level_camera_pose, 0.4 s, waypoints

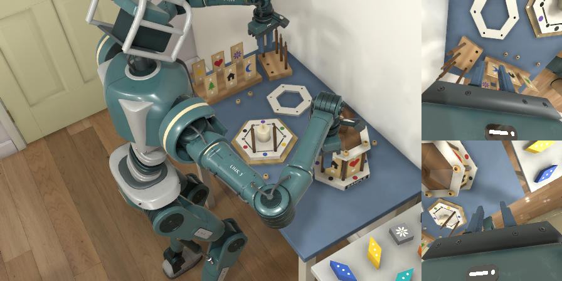R 183 1171 947, 0 100 0, 14 0 -99, 36. L 53 1209 1509, 0 100 -1, -78 -1 -63, 29. Base. Camera 1413, -9 74 66, 99 12 0
R546793487500600500514500401036 L513802627500600499422499437029 B500500500

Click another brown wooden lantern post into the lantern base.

L513807668500600500422500437029
